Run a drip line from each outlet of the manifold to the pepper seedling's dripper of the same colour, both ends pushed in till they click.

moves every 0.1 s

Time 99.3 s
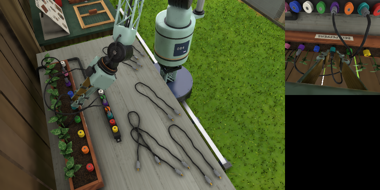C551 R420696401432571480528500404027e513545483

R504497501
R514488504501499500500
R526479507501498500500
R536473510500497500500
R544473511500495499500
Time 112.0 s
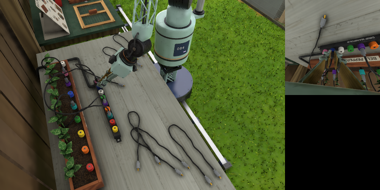C551 R444712442436577504493499400012e520540485

R500500500501500500514
hold
hold
hold
R502497500
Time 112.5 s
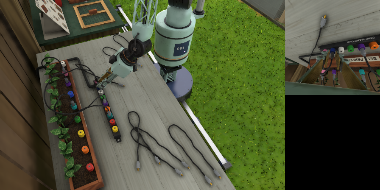C551 R444712442436577504493500400027e520540485

R510488501499499500500
R519479502499498500500
R525473504500499498500
R526473504502502495500
R521477504503505492500
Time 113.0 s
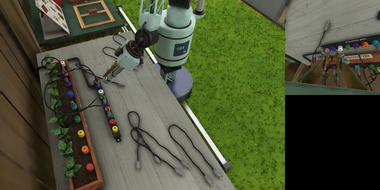C551 R454700444438578503494500400027e529531494

R515485503503507489500
R511491504503508486500
R510492504502508484500
R509494504501507483500
R507496504500507482500
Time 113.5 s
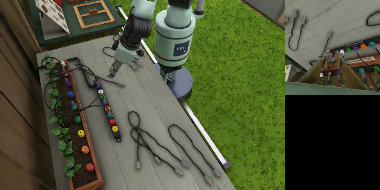C551 R461694446460591513482506402027e528526502

R506499505499508480500
R506501506498508478500
R505503506496508477500
R503505506494508476515
R502508506491508475500
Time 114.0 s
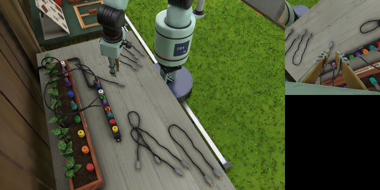C551 R464694449498599511471509405028e514527509

R501510507489508474500
R500513507487509473500
R500515507485510472500
R500518507483511473500
R499520507482512474500
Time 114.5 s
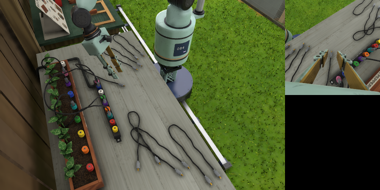C551 R465702453543589483458503409042e488536516

R499523506482513476500
R500525505484513480500
R501527502490509485500
R502528500495505490500
R502522499
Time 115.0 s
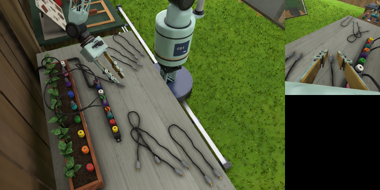C551 R466715454562565456443499418042e461556520

R501512500500501498500
hold
R500501500
hold
hold
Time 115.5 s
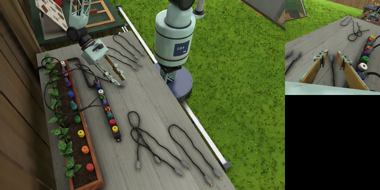C551 R466718454563564456442500418042e458559519

R497502502500494501493
R495503503500489501500
R496507501501490500500
R501509500501494500500
R502511499
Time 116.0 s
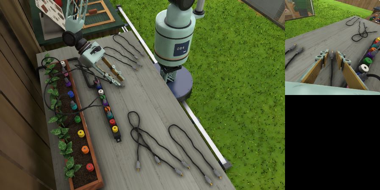C551 R465721455568565465454501411035e457563515

R502509499
R501506499
hold
hold
R499500500500500500465
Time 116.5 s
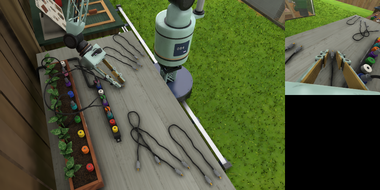C551 R466724455568565465454500411035e456565514

hold
hold
hold
hold
hold
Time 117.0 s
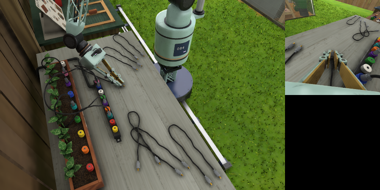C551 R466724455568565465454500411013e456565514

hold
hold
R500487500499500502500
R498473499498500504500
R494459496500497510500
R491454491503493514500
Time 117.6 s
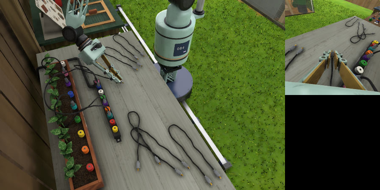C551 R464713454563569464455495411013e463555518

R489454488507490519500
R486459485510489523500
R485463482510489525500
R482467481510490527500
R478469480509492528500
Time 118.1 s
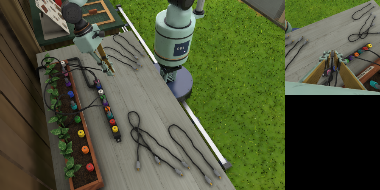C551 R456691446534593488475496403013e492534516

R475470478508493528500
R472474476507494529500
R469478475506495529500
R466483475504496529500
R465488475503496527500
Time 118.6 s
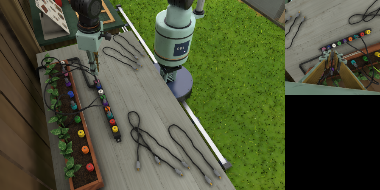C551 R440678434486599502486500401013e511527510

R466493476502496526500
R466497477501496525500
R469502479500495523500
R471507481500494521500
R475510484500494518500
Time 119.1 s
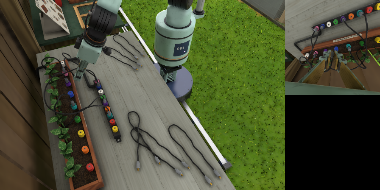C551 R422677423449586502495499400013e514532500

R479513486500495515500
R483518489500496511500
R487520492500497507500
R492517495
R496512498501499501500
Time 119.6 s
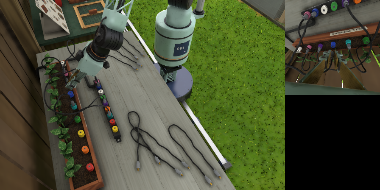C551 R413686418435576499501500400013e512539492

hold
hold
hold
hold
hold
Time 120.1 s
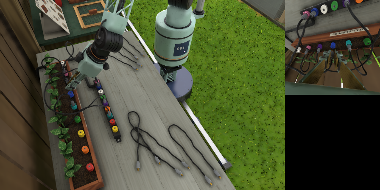C551 R413687418435576500501501400013e511540491

hold
R500507500
R499513500499500500500
R499514500
R500509500
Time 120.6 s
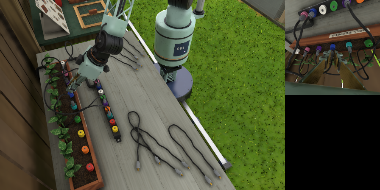C551 R413691418435576499501500400013e510542489

R500507500
R500506501
R500505501
R500504500
hold
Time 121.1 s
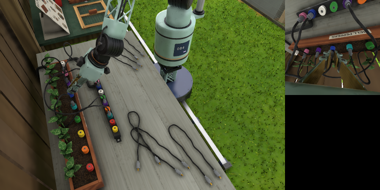C551 R413694418435576499501500400013e509543488

hold
hold
R500505500
R500508500
R500510499
R500511499
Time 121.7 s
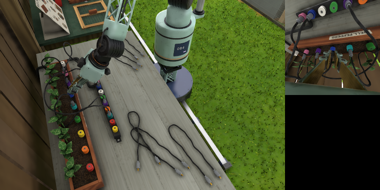C551 R413696418435576499501500400013e509544487

R500508499
hold
R500505499
R500502499
R500500499
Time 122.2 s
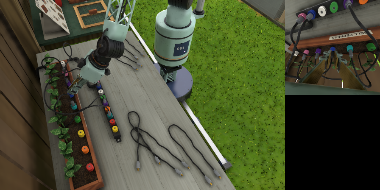C551 R413696418435576499501500400013e509544487

R500498499
hold
hold
hold
R500500500500500500500
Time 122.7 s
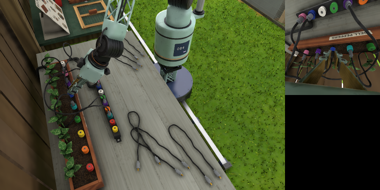C551 R413696418435576499501500400013e509544487

hold
hold
hold
R500500500500500499513
hold
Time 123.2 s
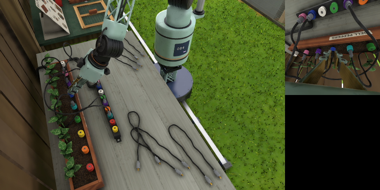C551 R413696418436577499501500400013e508544487

hold
hold
hold
hold
R504496500
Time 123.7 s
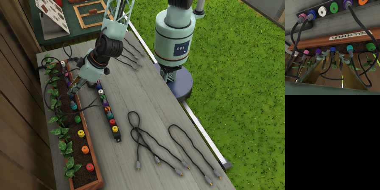C551 R413696418436577499501500400026e508544487

R512488500500499501500
R523477501499498501500
R532470504499497501500
R539466507500496500500
R543465511500495500500
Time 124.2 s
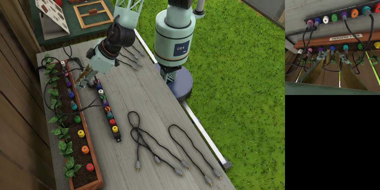C551 R427683420435575494506498400026e520533496

R545465516500496499500
R545467520500496499500
R544471524501497498500
R544474529502498495500
R542478532503500491500
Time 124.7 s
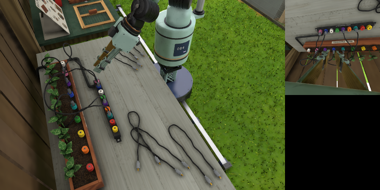C551 R451666431436576488515497401026e538516516

R537484534504503487500
R533490534504504483500
R529495535504505481500
R525499536503505480500
R522505536503506479500
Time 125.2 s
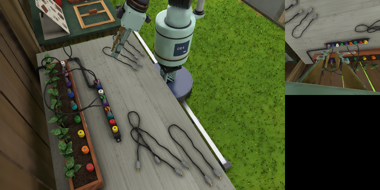C551 R469660450459591494508497400026e544507536

R519509537502507478516
R517513537501507477500
R514517537500508475500
R511521533499509475500
R509523530497510475500
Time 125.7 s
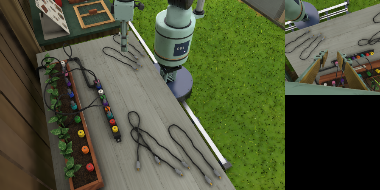C551 R479668470497600496493495400042e536506544

R507524527496510476500
R504525525495511477500
R503526522494512477500
R502527520493512478500
R502528519492513479500
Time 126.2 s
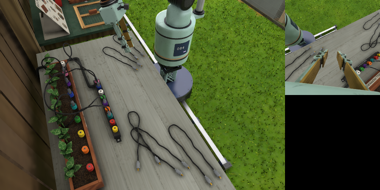C551 R482682483536591480469491405042e512513544

R502530517491514479500
R501532516491515480500
R501535513493514482500
R502536511496511484500
R502536508499507488500
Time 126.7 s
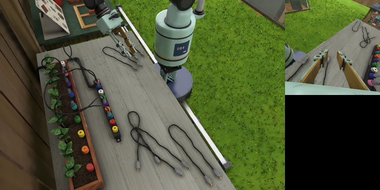C551 R483700491557569455443493418042e476532546

R501532504501503492500
R501524501502501496500
R501515500502500498500
R502507500502500500500
R500503500
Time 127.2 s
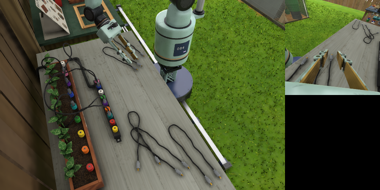C551 R484711492562563454440500420042e462544543

hold
hold
R500501499500500500493
R503510497
R505519496
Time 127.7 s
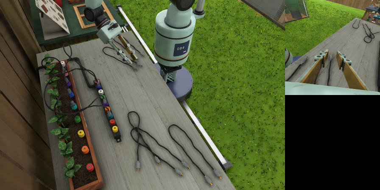C551 R484713492561564454440500420035e461545542

R505523496
R504521497501499501500
R503516498
R502510498
R501505500
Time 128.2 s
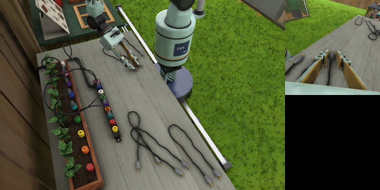C551 R486723490562564455441500419035e455553537

hold
hold
hold
R500501500
R500501500500500500465
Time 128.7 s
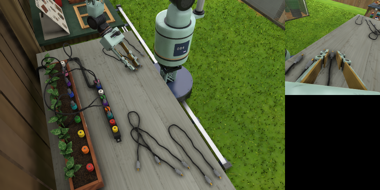C551 R486724490562565455441500419035e455553537

hold
hold
hold
hold
hold
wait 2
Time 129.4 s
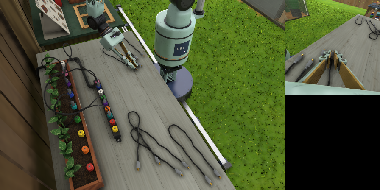C551 R486724490562565455441500419012e455553537

R498488497499500502500
R495476494498499505500
R491471488501494510500
R487473482504489513500
R488476478508486514500
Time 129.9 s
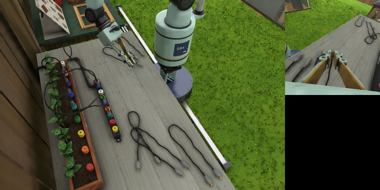C551 R482712485556573461448494414012e470539536

R488480478511486516500
R488483477512486517500
R488484476511487519500
R487486475511489520500
R486486473510490521500
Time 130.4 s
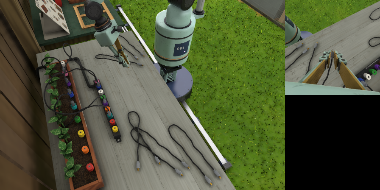C551 R475703473536593492472502404012e497527524

R484487471509491522500
R484488471509493523500
R482490469508494524500
R481492468506494524500
R481494469504495524500
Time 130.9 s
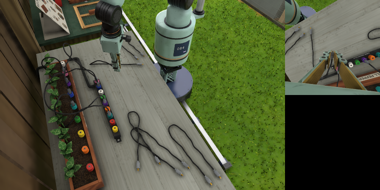C551 R465696457496599511483510402012e515525512

R480496470503495524500
R481499471501496524500
R482502473500496523500
R484504476499495521500
R485506479498495520500
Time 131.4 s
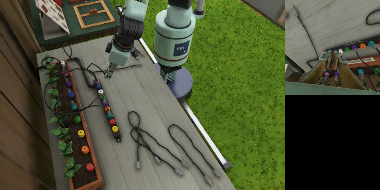C551 R455695442458590512487508401012e524529499

R487508482497496518500
R489509485496496516500
R491512488497496512500
R492514490497496508500
R495513494499498504500
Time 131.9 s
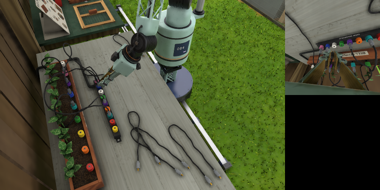C551 R449701433436577505493500400012e527536488

R497510498
hold
R499502501
hold
hold
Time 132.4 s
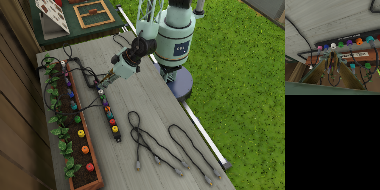C551 R448703433435576504493500400012e526538486

R500507501
R500513501501501499500
R500514500
R500509500500500500500
R500507500
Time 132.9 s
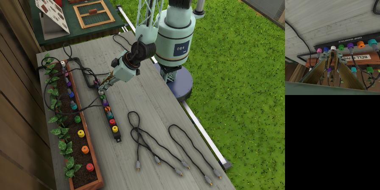C551 R448708433436577505492501400012e525541483

R500507500
R501508501
R500510501
R500511501
R500512501
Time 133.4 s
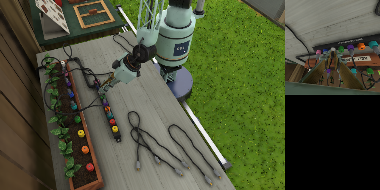C551 R448711433435576504493500400012e524543480

R500510501
hold
R500505501
R500502502
R500500502
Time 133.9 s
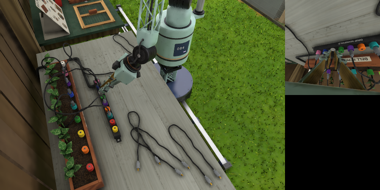C551 R448712433435576505493500400012e524543480

R500499502
hold
hold
hold
R500500500500500500500
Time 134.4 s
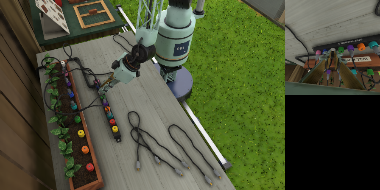C551 R448712433436577504493500400012e524543481

hold
hold
hold
R500500500500500500514
hold
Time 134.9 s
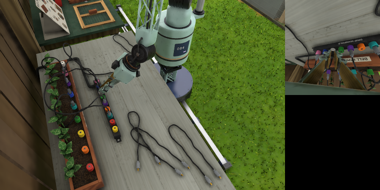C551 R448712433436577504493500400012e524543481

hold
hold
hold
hold
R503496501
R511487503500499500500
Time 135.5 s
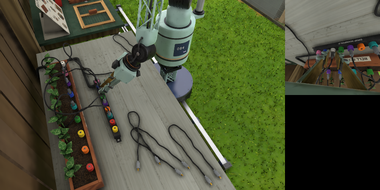C551 R449710433436577504493500400027e524542481

R521478507501497500500
R528473515504496499500
R530474520509496497500
R526480522513496494500
R521486522515496492500
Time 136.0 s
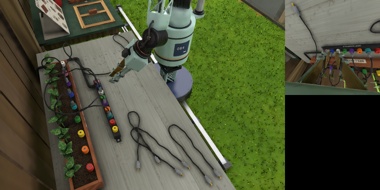C551 R463698442439579509503513401027e534531492

R518490523516497491500
R518491525516498489500
R516495527515498486500
R516496528514498484500
R515498528513499483500
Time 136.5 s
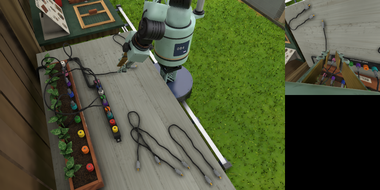C551 R473693456458587526515535408027e535526499

R514501529512499481500
R512503530511500478500
R511505530509500476515
R510508529507501474500
R509510529505502472500
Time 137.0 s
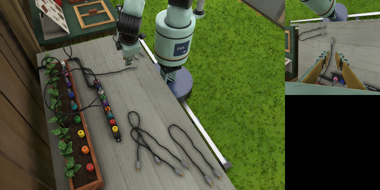C551 R480696472494592539533539414032e523526504

R506514527503503470500
R505516526500504469500
R504518524496506470500
R503519522494507470500
R503523520493507472500
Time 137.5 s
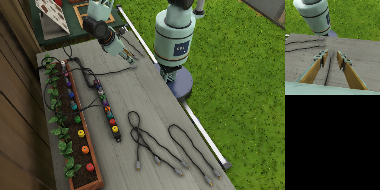C551 R483705485546583532541512410042e495537507

R502527517494507476500
R503527513497506483500
R503526508500504490500
R503519504501501495500
R502511502
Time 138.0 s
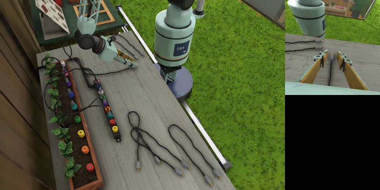C551 R484718490567570525535500407042e472554506

hold
R500500500500500501500
hold
hold
R498502499500501500493
